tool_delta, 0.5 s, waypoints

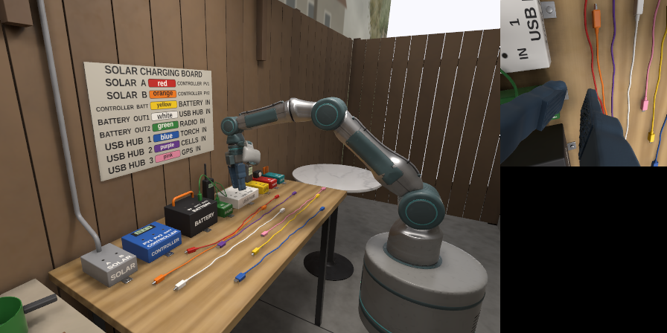R -35 394 1096, 13 98 -15, 56 -20 -80, 22. Base. Camera 513, 0 27 96, 100 0 0

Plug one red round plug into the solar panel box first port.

R501500500494495501500
